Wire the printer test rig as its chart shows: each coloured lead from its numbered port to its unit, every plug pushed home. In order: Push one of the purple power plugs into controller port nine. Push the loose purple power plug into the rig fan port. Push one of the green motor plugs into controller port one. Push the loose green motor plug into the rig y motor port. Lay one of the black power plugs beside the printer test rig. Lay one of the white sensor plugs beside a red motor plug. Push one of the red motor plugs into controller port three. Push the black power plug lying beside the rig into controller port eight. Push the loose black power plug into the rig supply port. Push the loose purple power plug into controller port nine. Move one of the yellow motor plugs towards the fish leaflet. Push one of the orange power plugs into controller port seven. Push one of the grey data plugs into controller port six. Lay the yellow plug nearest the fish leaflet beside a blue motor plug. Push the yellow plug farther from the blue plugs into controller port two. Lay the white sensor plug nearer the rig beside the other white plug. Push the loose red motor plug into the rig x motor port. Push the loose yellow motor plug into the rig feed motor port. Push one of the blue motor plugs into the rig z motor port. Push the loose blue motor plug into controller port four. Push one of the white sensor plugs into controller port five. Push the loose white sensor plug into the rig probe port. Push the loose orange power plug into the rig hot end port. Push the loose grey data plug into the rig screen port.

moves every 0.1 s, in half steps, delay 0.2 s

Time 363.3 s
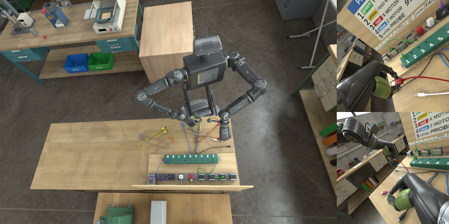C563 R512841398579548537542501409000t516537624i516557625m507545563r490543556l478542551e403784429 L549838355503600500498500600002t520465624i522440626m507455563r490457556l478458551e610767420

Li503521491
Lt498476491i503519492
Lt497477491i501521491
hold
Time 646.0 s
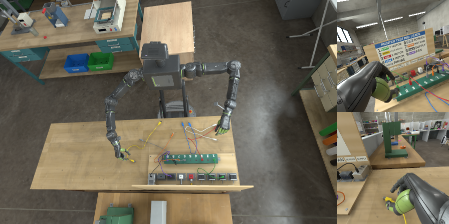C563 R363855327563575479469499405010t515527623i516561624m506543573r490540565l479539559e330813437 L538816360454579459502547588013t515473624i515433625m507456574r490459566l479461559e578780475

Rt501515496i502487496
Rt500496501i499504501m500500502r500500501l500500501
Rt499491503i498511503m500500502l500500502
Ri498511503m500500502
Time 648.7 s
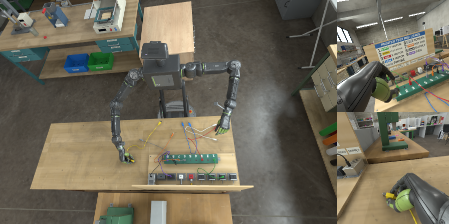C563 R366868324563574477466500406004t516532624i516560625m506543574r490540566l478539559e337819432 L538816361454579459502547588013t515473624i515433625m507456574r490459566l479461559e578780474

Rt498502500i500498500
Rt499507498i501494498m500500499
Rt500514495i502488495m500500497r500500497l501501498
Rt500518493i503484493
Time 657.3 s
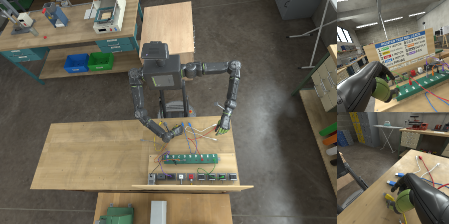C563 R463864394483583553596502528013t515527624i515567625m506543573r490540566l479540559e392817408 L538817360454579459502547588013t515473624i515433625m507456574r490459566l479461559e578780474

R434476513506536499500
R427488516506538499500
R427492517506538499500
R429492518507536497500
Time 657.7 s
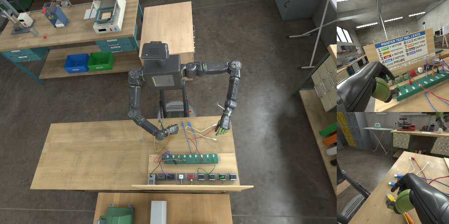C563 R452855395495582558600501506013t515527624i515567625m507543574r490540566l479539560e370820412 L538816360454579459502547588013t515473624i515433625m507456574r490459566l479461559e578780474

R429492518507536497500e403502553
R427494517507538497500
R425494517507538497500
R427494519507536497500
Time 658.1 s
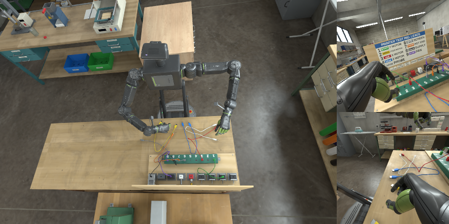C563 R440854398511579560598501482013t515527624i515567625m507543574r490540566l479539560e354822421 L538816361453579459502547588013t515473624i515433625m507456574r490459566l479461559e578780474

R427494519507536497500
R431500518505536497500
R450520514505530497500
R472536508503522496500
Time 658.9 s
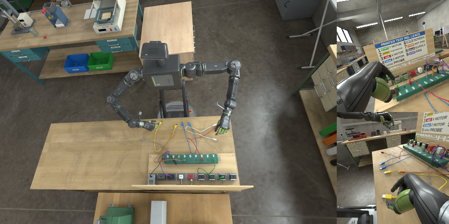C563 R418858403540574553581499441013t515527624i515567625m507543574r490540566l479539560e328819446 L538816361454579459502547588013t515473624i515433625m507456574r490459566l479461559e578780474

R501502504
R521516506500492500500
R539532510502484500500
R533534507502482500500
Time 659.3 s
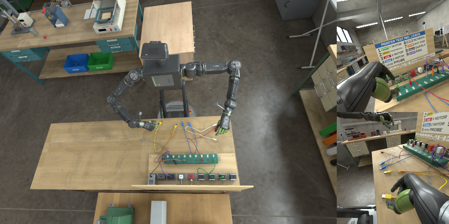C563 R418859403540574554581499441013t515527624i515567625m507543574r490540566l479539560e328819447 L538816360454579459502547588013t515473624i515433625m507456574r490459566l479461559e578780474

R514530503500482502500
R502524502
R497520504500496500500
R497510504
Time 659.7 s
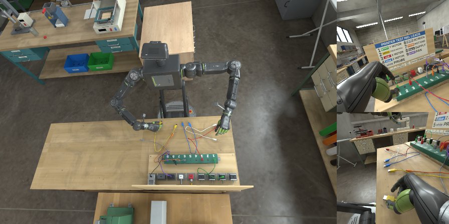C563 R424866404532574559587501451013t515527624i515567625m507543574r490540566l479539560e335824441 L538817360454579459502547588013t515473624i515433625m507456574r490459566l479461559e578780474

hold
hold
R500502502t499505500i500495500
R498504502
Rt499505500i500495500
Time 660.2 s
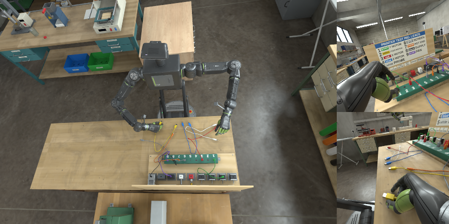C563 R424868405531574560588501453013t516527624i515567625m507543574r490540566l479539560e336826441 L538816361454579459502547588013t515473624i515433625m507456574r490459566l479461559e578780474

Rt499505500i500494500
Rt499505500i500493500
Rt499506500i501493500
Rt499504499i500494498
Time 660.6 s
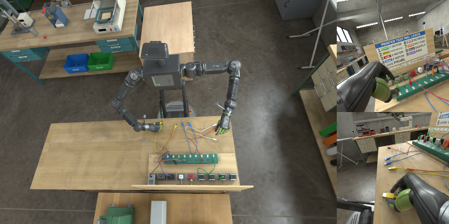C563 R424868404532574559588500453006t516532625i515563626m507543574r490540566l479539560e337826441 L538816361454579459502547588013t515473624i515433625m507456574r490459566l479461559e578780474

Rt500510497i502488496m500500499r500500498l500500498
Rt501516494i503483493m500500497r500500497
Rt500519493i503481493l501500497
R499498504t500519493i503481493m500500497r500500497
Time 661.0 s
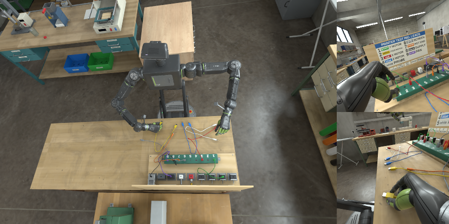C563 R424868404532574559588500453003t516533625i516560626m507543574r490540566l479539559e337826441 L538816360454579459502547588013t515473624i515433625m507456574r490459566l479461559e578780474

R499492504m500500497r500500497l501501498
R497484504m500500497l500500498e493488496
R498474502t501513496i501486495m500500497r500500497l500500498
R498464502t501509498i500490497m500500497l500500498
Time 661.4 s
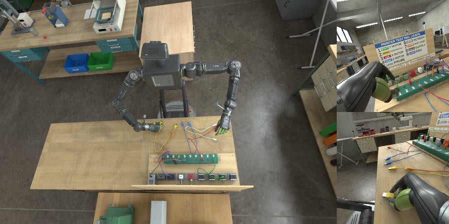C563 R424868405531574560588501453002t516535624i517560626m507543569r490540561l479540556e336825441 L538816360454579459502547588013t515473624i515433625m507456574r490459566l479461559e578780474

R500462502m500500497r500500497l500501498
R500474502m500500497r499501498l500501498
Rm500501498
hold
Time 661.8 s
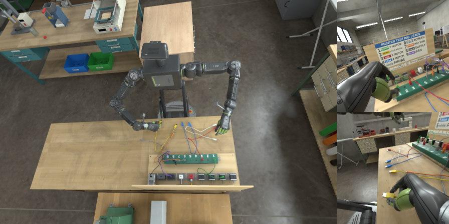C563 R424862405531574559588501453003t515534625i516560626m507543566r491540559l479540553e335822440 L538816360454579459502547588013t515473624i515433625m507456574r490459566l479461559e578779474

Rt502510497r500501499l500501499
R498498502
hold
R498488498496500501500t501512496i501488496r500501499
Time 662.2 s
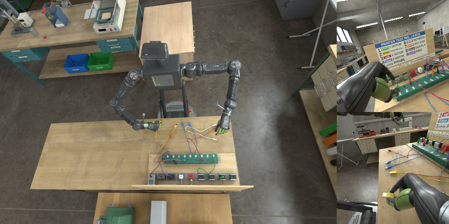C563 R424861405531574559588501453003t516534625i516560626m507544564r490541557l478542552e334822440 L538816360454579459502547588013t515473624i515433625m507456574r490459566l479461559e578779474

R498470491487500505500i502487496m500501499
R497450485480502510500i502487496r500501499
R496436479473502513500
R494432470469502514500
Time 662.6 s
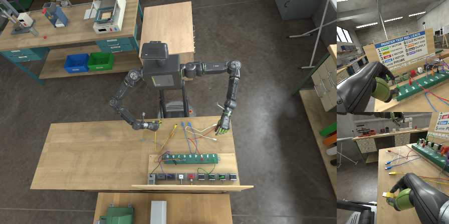C563 R424858403530577556588500453003t516534625i515560626m507545564r490542556l478542551e334821439 L538816360454579459502547588013t515473624i515433625m507456574r490459566l479461559e578779474

R492436461466504515500
R493442454466504515500
R493448447468502516500
R491452445468502516500
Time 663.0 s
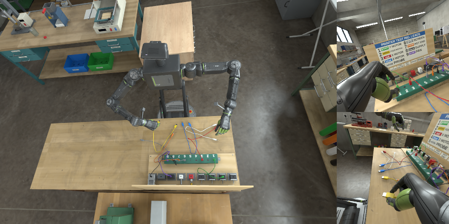C563 R423845396522590537587499451003t516534625i516560626m507545563r490543556l478542551e332813435 L538816361454579459502547588013t515473624i515433625m507456574r490459566l479461559e578779474

R491456445466504515500
R491458445466504515500
R491458443468504516500
R491462447470504514500
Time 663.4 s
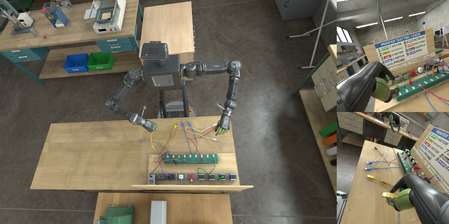C563 R421834381510599510586497449003t516534625i516560626m507545563r490543556l478542551e334806428 L538816360454579459502547588013t515473624i515433625m507456574r490459566l479461559e578779474

R492470458475504511500
R494480472484502509500
R496490489
hold
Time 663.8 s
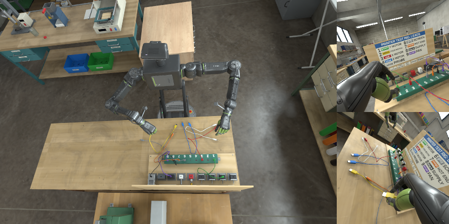C563 R419827370500600490585495447003t516534625i516560626m507545563r490543556l478542551e336803423 L538816360454579459502547588013t515473624i515433625m507456574r490459566l479461559e578779474

R497498504
hold
hold
hold
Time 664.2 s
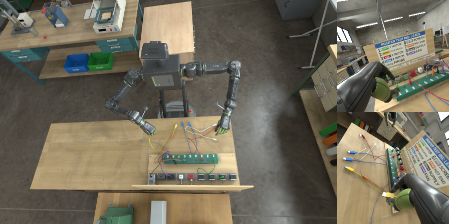C563 R419827369499599489585495448003t516534625i516560626m507545563r490543556l478542551e336803423 L538816360454579459502547588013t515473624i515433625m507456574r490459566l479461559e578779474

R497500504
hold
hold
hold
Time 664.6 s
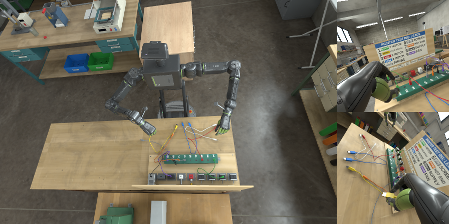C563 R419827369499599489585495448003t516534625i516560626m507545563r490543556l478542551e336803423 L538816360454579459502547588013t515473624i515433625m507456574r490459566l479461559e578779474

hold
hold
B500507507
B500518521
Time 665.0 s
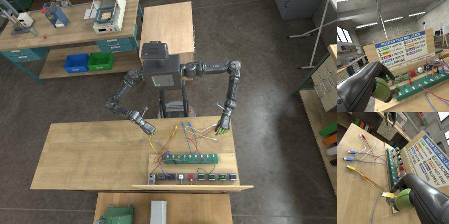C563 R419827369499599489585495448003t516534625i516560626m507545563r490543556l478542551e336803423 L538816360454579459502547588013t515473624i515433625m507456574r490459566l479461559e578779474

B500531536
B500542547
B500548554
B499549555
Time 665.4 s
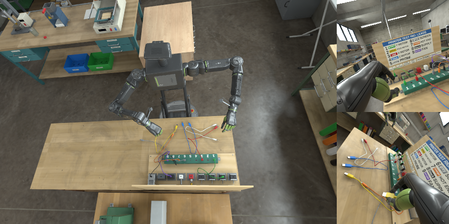C563 R441827367501599489589495456003t516534625i516560626m507545563r490543556l478542551e355803413 L560816370458579455494547588013t515473624i515433625m507456574r490459566l479461559e590780487

B499545550
B500536540
B500523527
B500510513
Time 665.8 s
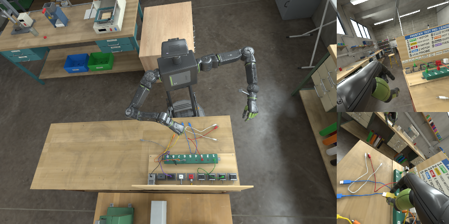C563 R477827369501599489595496468003t516534625i516560626m507545563r490543556l478542551e379803403 L595817387464578450482547586013t515473624i515433625m507456574r490459566l479461559e605780505

B502508510
B506518521
B509532538
B511543550
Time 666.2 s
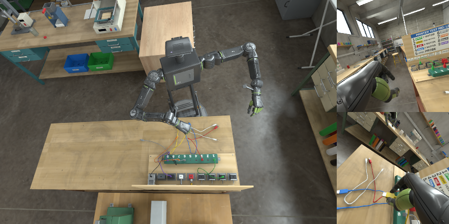C563 R485827369503599489596494473003t516534625i516560626m507545563r490543556l478542551e390803400 L602816394467579448478547585013t515473624i515433625m507456574r490459566l479461559e611779513

B512549555
B512548555
B510542549
B508532538
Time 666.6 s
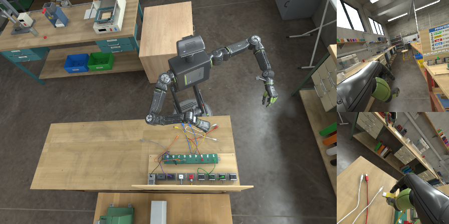C563 R531827374503599490599496490003t516534625i516560626m507545563r490543556l478542551e431803386 L642817417476579443463547580013t515473624i515433625m507456574r490459566l479461559e627780537

B505519523
hold
hold
R496498499500500498500
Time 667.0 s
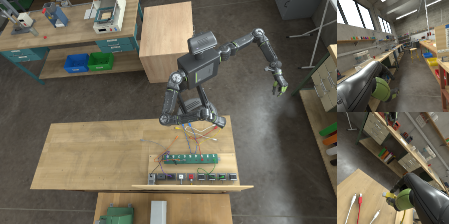C563 R548827378504599490600495497003t517534625i516560626m507545563r490543556l478542551e448803383 L655817431480578441457547577013t515473624i515433625m507456574r490459566l479461559e632779549

hold
hold
R505498503
hold
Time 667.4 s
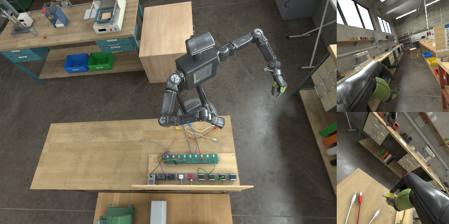C563 R546827378505599490600494497003t517534625i516560626m507545563r490543556l478542551e448803383 L653816430480579442458547577013t515473624i515433625m507456574r490459566l479461559e632779548

hold
hold
hold
hold
